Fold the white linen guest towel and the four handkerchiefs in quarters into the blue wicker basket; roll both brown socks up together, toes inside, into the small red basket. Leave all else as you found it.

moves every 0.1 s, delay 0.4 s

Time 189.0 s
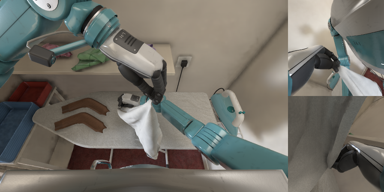C555 R472647340438576519427436521000t515538623i521548625m505540621e555596275 L507554288523597491410525536000t515446622i522440625m505461620e413547300 E500554

hold
hold
hold
hold
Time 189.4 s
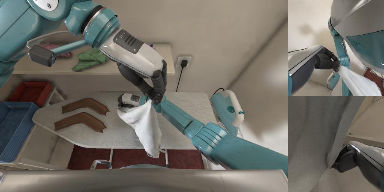C555 R472647340438576519427436521000t515538623i521548625m505540621e555596275 L507554288523597491410525536000t515446622i522440625m505461620e413547300 E500554

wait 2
R505500501 L496501500500499500500
R511500502499500499500 L491501501500498500500
R517500502499500498500 L486502501500497500500
R522499503499500498500 L482503501499496500500
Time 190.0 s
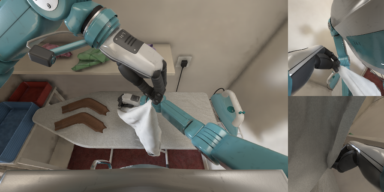C555 R472647340438576519427436521000t515538623i521548625m505540621e555596275 L507554288523597491410525536000t515446622i522440625m505461620e413547300 E500554

R528498504499500498500 L478504501499496501500
R531497504499500498500 L476505502500495501500
R532497503499500497500 L476505502500495500500
R531497503499500497500 L476505502500495500500
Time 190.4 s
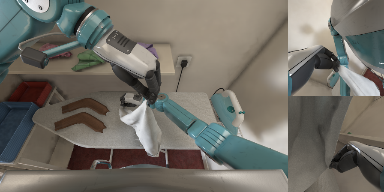C555 R476647341440578518426437522000t515538623i521548625m505540621e559597275 L504555289524597492409525534000t515446622i522440625m505461620e409548298 E500554

R531496502499500498500e527496500 L477506502500495501500
R531496501499500498500 L479506502500495501500
R530495500499501497500 L481506503499495500500
R530494499498501497500 L481507503499496500500
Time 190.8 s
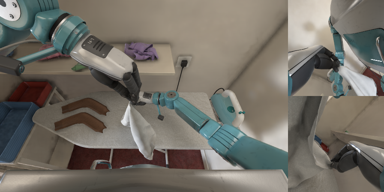C555 R488646343442580517424440523000t515538623i521548625m505540621e570597275 L495557289524597493407525528000t515446622i522440625m505461620e399550291 E500554

R531493498498501497500 L481508503500496500500
R531491498499501497500 L482509503500496500500
R532489497499501497500 L483509503500497501500
R532488497499501497500 L483509503500497501500
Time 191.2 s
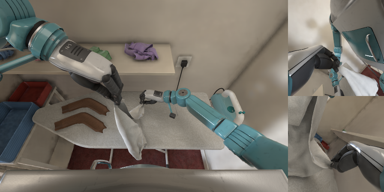C555 R503644343446583517421444524000t515538623i521548625m505540621e581596274 L485559290524597495405525519000t515445622i522440625m505461620e389551282 E500554

R532486496499501497500 L484510504500497501500
R531484495499502497500e530485494 L484510504500496500500
R530483495499502497500 L484510504500496500500
R529482495498501497500 L485510504500497500500
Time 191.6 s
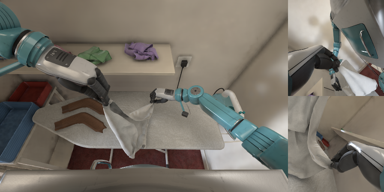C555 R517640342451586516419448527000t515538623i521548625m506540621e594593271 L477563292525597496404525514000t514445622i522440625m505461620e383551273 E500554

R528483495498501497500 L486510504500497500500
R526482495499501497500 L487510505500496501500
R524481494499501497500 L488509505500496501500
R523481494499501497500 L488508505500496500500
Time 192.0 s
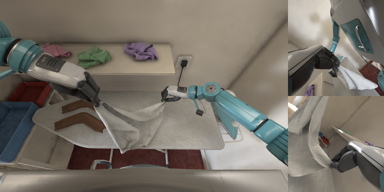C555 R529635341455588516417452530000t515538623i521548625m506540621e606587267 L470567293525597497404525509000t514445622i522440625m505461620e377550265 E500554

R520481494498501497500 L489507505500496500500
R518481493498501497500 L490507505500496500500
R516481492499501497500 L491506505500496500500
R515480491499500497500 L492505506500495500500
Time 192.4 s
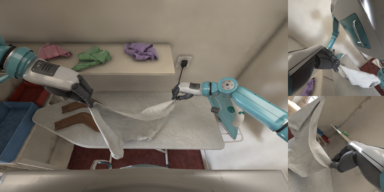C555 R543626338460590515416457532000t515538623i521548625m506540621e616580264 L464572296524597499403524504000t514445622i522440625m505461620e374549258 E500554

R515479489499499498500 L492505506500495500500
R514478488499499498500 L492505506500495500500
R513478486499499497500 L492505507500495501500
R513477484499499497500 L493505507500495500500
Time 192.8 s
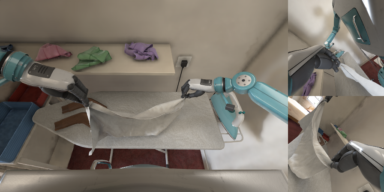C555 R550618335464592514414461534000t515538623i521548625m506540621e623573260 L460575298525597500403525498000t514445622i522440625m505461620e372547253 E500554

R512476482499499498500 L493504508500495500500
R511476481498499498500e514473486 L493504508501495500500
R510475480498499498500 L494504508501495500500
R509474479499499498500 L495504508500495500500
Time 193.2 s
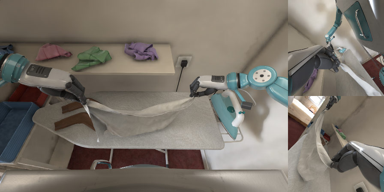C555 R557608329468594512412466534000t515538623i521548625m506540621e630565256 L456577301524597502404524490000t514445622i522440625m505461620e371545250 E500554

R507474477499499497500 L495503509500495500500
R506474477 L495502509500495500500
R505475479499499498500 L497502508500495500500
R503479481498499498500 L498502507500496500500
